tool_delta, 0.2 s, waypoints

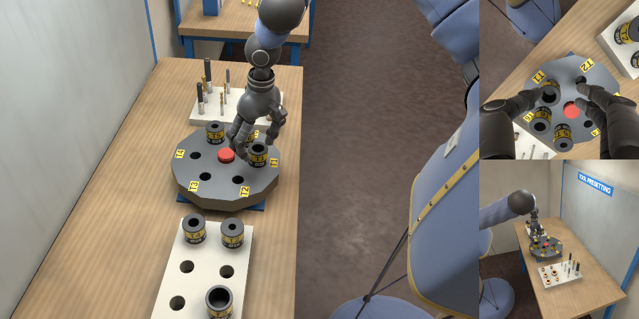R 42 649 725, -2 100 -1, -82 -2 -57, 61, tips 0 -43 177, 15 41 178, -15 41 178. Base. Camera 805, 0 70 72, 100 0 0

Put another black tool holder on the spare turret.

R531539496500500500501t500500500i500500500m500500500 B500500499
